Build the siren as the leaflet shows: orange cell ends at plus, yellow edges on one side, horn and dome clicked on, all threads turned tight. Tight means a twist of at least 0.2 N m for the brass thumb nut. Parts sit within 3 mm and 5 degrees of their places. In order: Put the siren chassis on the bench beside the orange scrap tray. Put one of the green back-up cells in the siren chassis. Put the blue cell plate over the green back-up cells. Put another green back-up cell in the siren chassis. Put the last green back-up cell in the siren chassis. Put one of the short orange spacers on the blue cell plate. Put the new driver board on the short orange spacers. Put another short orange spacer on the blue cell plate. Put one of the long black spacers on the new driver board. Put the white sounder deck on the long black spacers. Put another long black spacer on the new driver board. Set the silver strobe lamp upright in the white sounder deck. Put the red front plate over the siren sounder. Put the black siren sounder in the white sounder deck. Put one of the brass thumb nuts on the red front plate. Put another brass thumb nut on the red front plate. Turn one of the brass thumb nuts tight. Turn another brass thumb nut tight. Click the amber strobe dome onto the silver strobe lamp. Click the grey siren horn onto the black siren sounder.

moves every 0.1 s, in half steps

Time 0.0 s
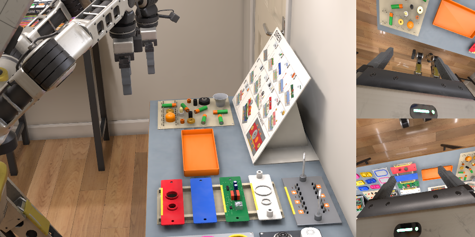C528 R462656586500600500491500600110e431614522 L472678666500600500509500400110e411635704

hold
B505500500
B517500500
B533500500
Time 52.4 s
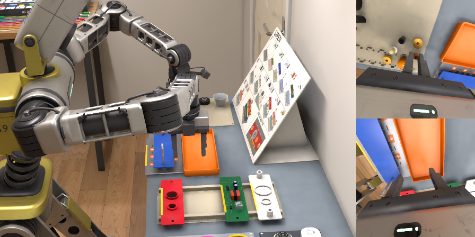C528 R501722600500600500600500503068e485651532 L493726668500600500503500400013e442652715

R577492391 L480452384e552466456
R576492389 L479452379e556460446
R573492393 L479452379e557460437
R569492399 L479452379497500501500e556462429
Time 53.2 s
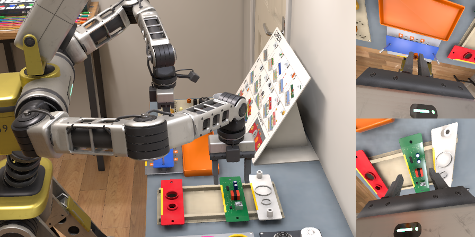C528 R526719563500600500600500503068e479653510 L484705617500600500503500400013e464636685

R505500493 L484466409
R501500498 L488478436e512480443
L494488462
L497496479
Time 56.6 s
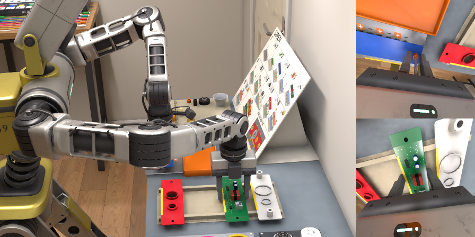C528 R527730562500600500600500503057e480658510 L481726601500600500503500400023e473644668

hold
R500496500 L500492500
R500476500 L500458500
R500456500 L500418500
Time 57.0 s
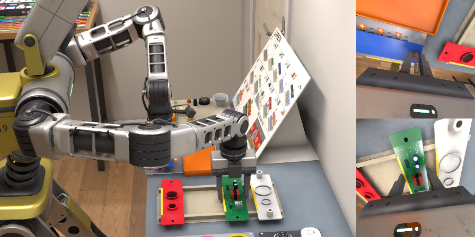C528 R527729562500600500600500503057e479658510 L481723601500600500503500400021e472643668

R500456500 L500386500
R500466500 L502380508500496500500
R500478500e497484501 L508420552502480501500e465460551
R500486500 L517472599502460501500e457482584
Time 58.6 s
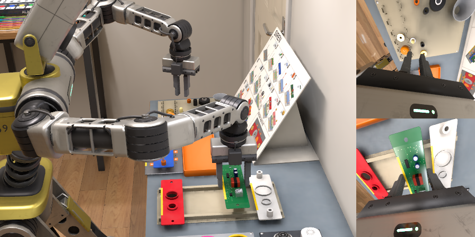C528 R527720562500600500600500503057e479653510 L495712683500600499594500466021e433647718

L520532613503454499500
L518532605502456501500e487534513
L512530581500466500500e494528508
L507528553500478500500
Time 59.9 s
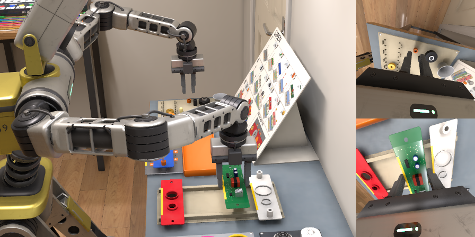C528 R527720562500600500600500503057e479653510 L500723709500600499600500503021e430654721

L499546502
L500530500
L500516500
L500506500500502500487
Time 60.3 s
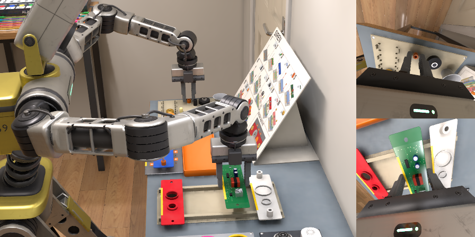C528 R527720562500600500600500503057e479653510 L500731709500600499600500503021e431657721

L500502500
hold
hold
L500496500
L500470500500500500504
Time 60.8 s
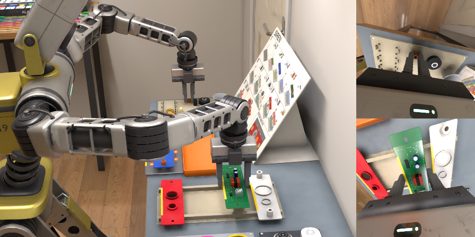C528 R527720562500600500600500503057e479653510 L500730709500600499600500502012e432657721

L498444492500502500500
L487440452500522500500
L473452411500544500500e490480500
L466458390500556500500e498476496
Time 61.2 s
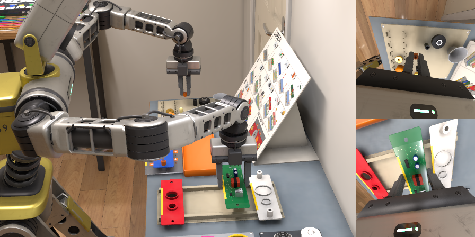C528 R527720562500600500600500503057e479653510 L496718696500600500598499481012e429653721

L466458387500558500500
L466458387499558502500
L467460385499558502500
L467460385499556502500
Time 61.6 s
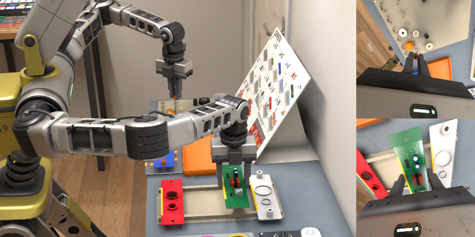C528 R527720562500600500600500503057e479653510 L489710672500600500581500442012e433648719

L466458387500556500500e540462469
L468460391500556500500e544458464
L471464398499552502500e546464461
L478472419499540502500e538474466
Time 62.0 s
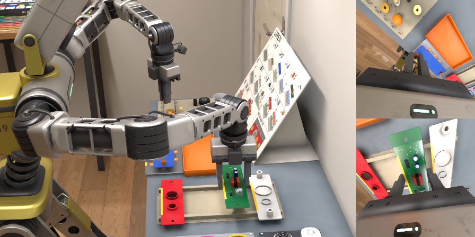C528 R527720562500600500600500503057e479653510 L482701650500600500553500415012e442640711

L484482445497526501500e525482474
L489492466497516501500
L494498481500510500500
L498506492500504500500
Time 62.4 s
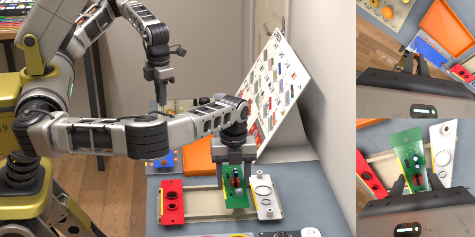C528 R527720562500600500600500503057e479653510 L480700643500600500543500410012e446638707

L501510498
L499512502
L499510502
L502508501
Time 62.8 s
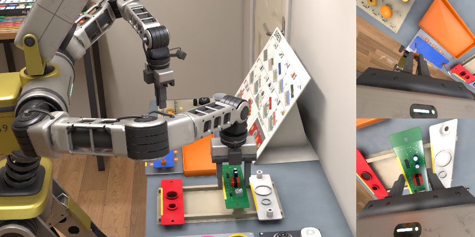C528 R527720562500600500600500503057e479653510 L479702643500600500543500410012e446639707

L502506501
hold
hold
hold
L500510500
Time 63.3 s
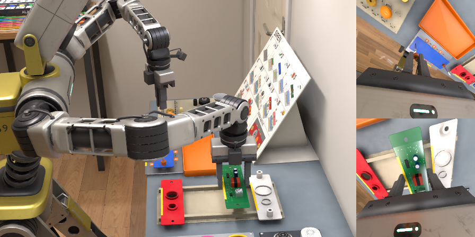C528 R527720562500600500600500503057e479653510 L480703643500600500543500410012e446639707

L500522500498500499500
L498534499
L499538502
L500536500
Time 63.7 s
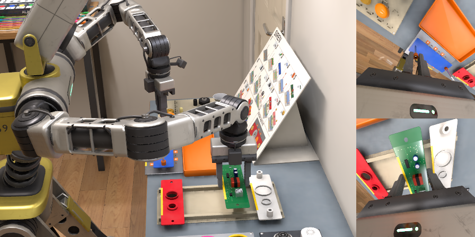C528 R527720562500600500600500503057e479653510 L479710644500600499543499410012e447642707

L500530500
L500518500
L500508500
hold
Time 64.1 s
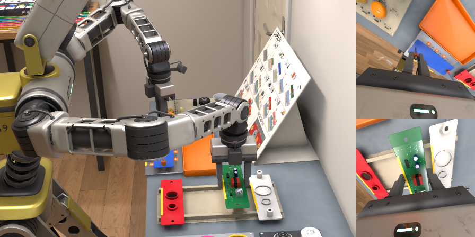C528 R527720562500600500600500503057e479653510 L480713643500600499543499410012e448644707

hold
hold
L500524500
L500546500e511512495
L498550499
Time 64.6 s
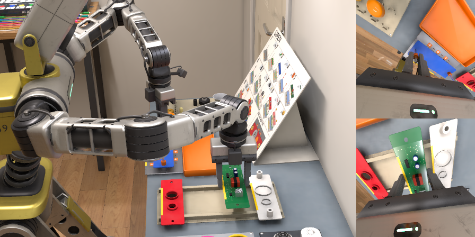C528 R527720562500600500600500503057e479653510 L480718643500600499543499410012e450645707

L498542499
L500530500502500501500
L500520500
L500510500
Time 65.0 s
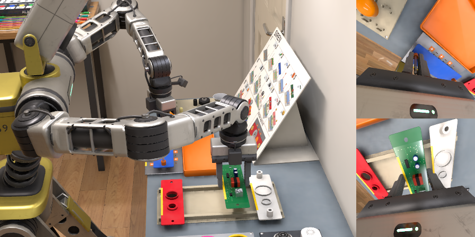C528 R527720562500600500600500503057e479653510 L480725643500600500543500410012e452648706

L500506500500500500510
L500502500500500500509
hold
hold
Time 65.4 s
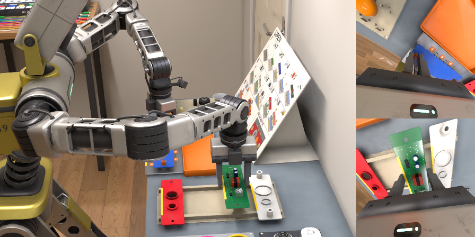C528 R527720562500600500600500503057e479653510 L479726643500600500543500410013e452648706

hold
hold
R497498505 L502494501
R478492529 L502462501
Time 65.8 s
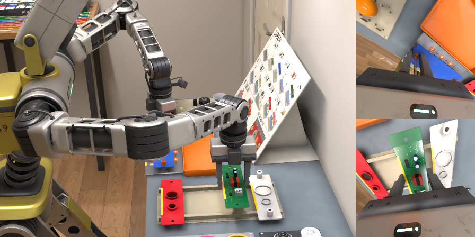C528 R526720563500600500600500503057e479653510 L480725643499600500543500410021e452648706

R457486556 L502424501
R438478576 L498394499
R430476588 L503390507500498500500e472456505
R427476593 L523440545500482500500e466480518
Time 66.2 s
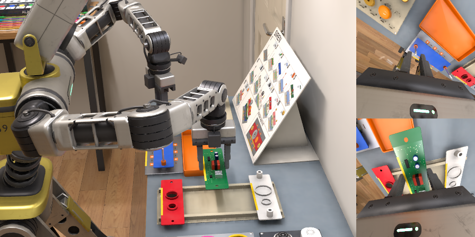C528 R513716580500600500600500503057e481650515 L480704645500600500545499411021e447641707

R426476595 L546504582500466500500
R426476595 L558546603500460500500
R427476593e507474571 L556556602500460500500
R427476593 L553556597500460500500
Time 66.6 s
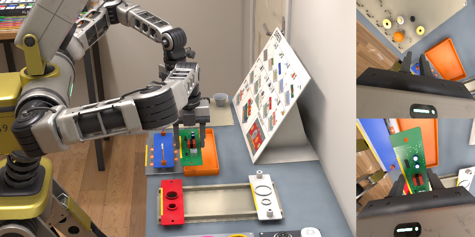C528 R498711600500600500600500503057e483645529 L492712665500600499569500427021e441646714

R427476593 L550552590500462500500
R429478590 L540544573503472499500
R435480581 L527532550503480499500e502508501
R450486563 L515520527501488498500
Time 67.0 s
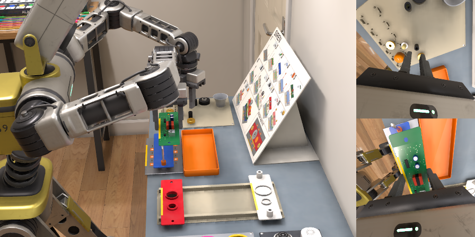C528 R484706619500600500600500503057e483641546 L500721679499600500582500442021e440651716

R466490542 L510510514499494497500
R480496525 L505504506500498500500
R490498515 L502500501
R495506507
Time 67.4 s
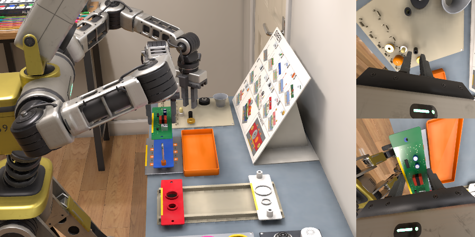C528 R480706624500600500600500503057e482640552 L501722680500600499582500443021e440651715

R499510502
R500512500
R501510498
R500508500
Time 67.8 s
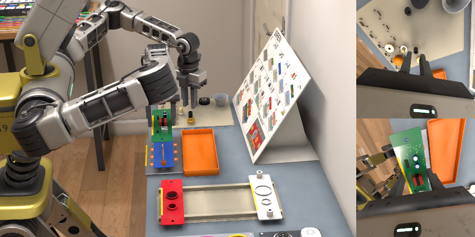C528 R480708624500600500600500503057e482642553 L501722680500600500582500443021e440651716

R500506500
hold
hold
hold
R500504500
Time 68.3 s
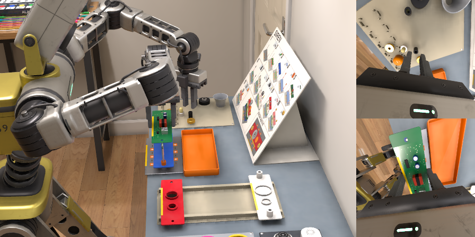C528 R480709624500600500600500503057e482642553 L501722680500600500582500443021e440651716

R500510500498500499500
R500520500
R500526500
R501526498
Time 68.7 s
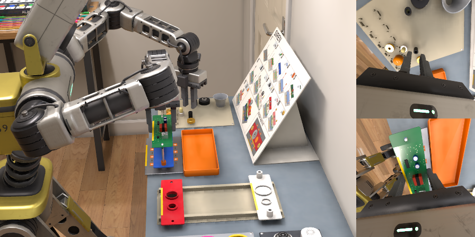C528 R480713624500600499600500503057e483644554 L501722680500600500582500443021e440651716

R501522498
R500514500
R500508500
R500502500
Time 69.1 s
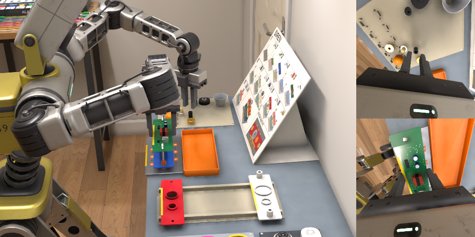C528 R480716624500600499600500503057e483645554 L501722680500600500582500443021e440651716

hold
hold
R500524500 L502510501
R500548500502500501500 L503520502
R500546500 L502530501
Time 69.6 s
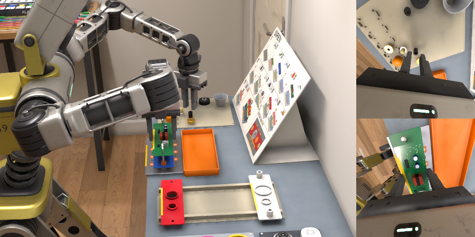C528 R480721624500600500600500503057e484648554 L501724680500600500582500443021e440652715

R500528500 L500530500
R500514500 L500524500
R500508500500500500511 L500518500
L500510500
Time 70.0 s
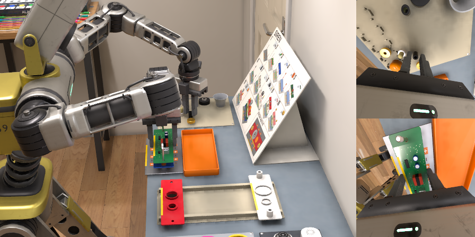C528 R480725624500600500600500503059e484650555 L501729680500600500582500443021e441654715

R500496500 L500504500500498500487
R500476500 L500502500
R506458495 L500498500
R537454467 L500486500
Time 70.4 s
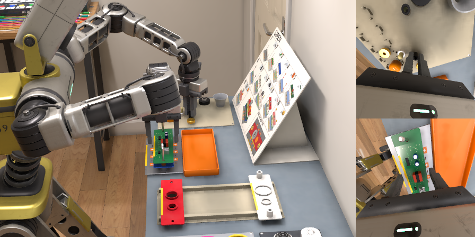C528 R480721624500600500600500503068e484648554 L501730680500600500583500444013e441654715

R573462436 L498470492
R592478418e504490420 L490458454500502500495
R597494411 L482452417500504500500
R599504412 L476454394500506500500e532466471
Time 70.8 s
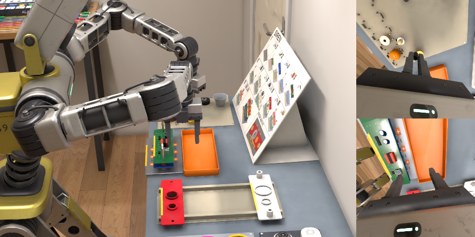C528 R498715608500600500600500503068e484646538 L499722671500600500582500443013e443651714

R600508411 L473458384500504500500e542466461
R599506412 L471462383500504500500e546468454
R599506412 L471462383499504502500e548468448
R599508412 L472462382499504502500e549464439
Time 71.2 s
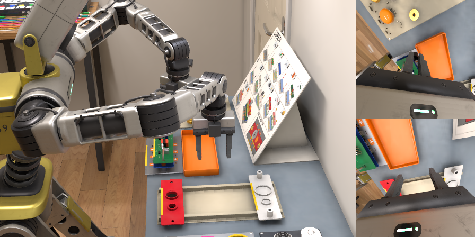C528 R519717588499600500600501503068e484650526 L492713647500600500580500440013e452643704

R599508412 L472462382500504500500e549462429
R596506416 L473462384498506499500
R590506421 L473462384
R573506436 L473462387499504502500
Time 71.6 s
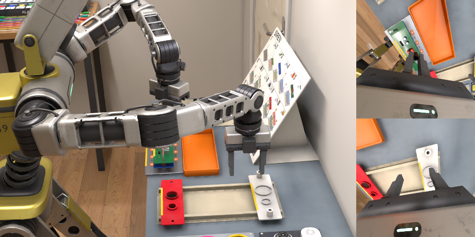C528 R539718570499600500600501503068e484655524 L486705622500600500578500438013e461636688

R552502456 L476464394500504500500
R531500475499500497500 L482474417e519476430
R518500488 L486484442498502499500
L492492466
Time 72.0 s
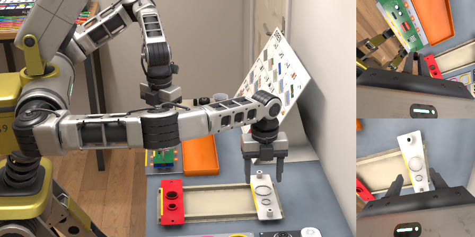C528 R546719563500600500600500503068e485657526 L481699603500600500577500436013e466631673

L496498481
L497506493
L498510499
L502512501
